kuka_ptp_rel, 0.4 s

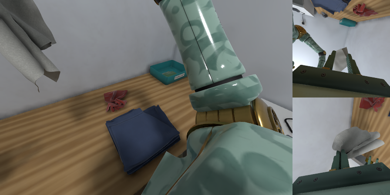R joints 147 22 -75 85 -143 129 105, 531 -96 1330, 75 0 -66, -66 -2 -75, 2. L joints 93 52 -79 94 -29 63 79, 534 94 1067, -8 -100 -5, 100 -8 0, 34. Torso joints 220. Base. Head -52 42. Camera 171 -66 1259, 46 -58 -67, -79 -62 0

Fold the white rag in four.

R: PTP_REL {A1 0.05, A2 -0.12, A3 -0.03, A4 -0.08, A5 -0.01, A6 0.02, A7 0.01}
R: GRIP(0.0)
L: PTP_REL {A1 -0.04, A2 0.08, A3 0.03, A4 0.01, A5 0.02, A6 0.08, A7 -0.07}
SET_base({forward -8.3, left 86.7, turn_left -2.36})
